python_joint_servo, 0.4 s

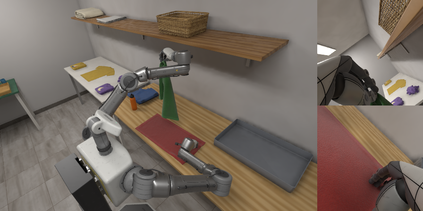R joints 59 49 -82 114 26 -62 78, 629 -102 18, 2 1 -100, 96 28 2, 95, tips 10 -4 134, 24 106 136, 7 107 136, -11 102 131. L joints 136 22 -127 51 80 -116 97, 707 191 677, 11 66 -75, -13 -73 -67, 0, tips 19 -50 132, 27 -61 136, 6 -61 135, -11 -54 132. Torso joints 694. Base. Camera -118 -634 1131, 53 61 -58, 70 -70 -9
right.servo_j([1.032, 0.857, -1.439, 1.990, 0.462, -1.081, 1.365])
right.gripper.move(0.095)
right.move_thumb(0.010, -0.004, 0.134)
right.move_index(0.024, 0.106, 0.136)
right.move_middle(0.007, 0.107, 0.136)
right.move_ring(-0.011, 0.102, 0.131)
left.servo_j([2.378, 0.379, -2.219, 0.893, 1.403, -2.020, 1.688])
left.gripper.move(0.000)
left.move_thumb(0.019, -0.050, 0.132)
left.move_index(0.027, -0.061, 0.136)
left.move_middle(0.006, -0.061, 0.135)
left.move_ring(-0.011, -0.054, 0.132)
torso.move(0.694)
base.move(0.000, 0.000, 0.000)

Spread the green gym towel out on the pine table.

right.servo_j([0.980, 1.015, -1.434, 2.038, 0.452, -0.971, 1.323])
right.move_thumb(0.010, -0.005, 0.134)
right.move_index(0.025, 0.106, 0.135)
left.servo_j([2.377, 0.378, -2.220, 0.889, 1.402, -2.020, 1.686])
left.move_thumb(0.021, -0.074, 0.119)
left.move_index(0.022, -0.042, 0.128)
left.move_middle(0.006, -0.051, 0.130)
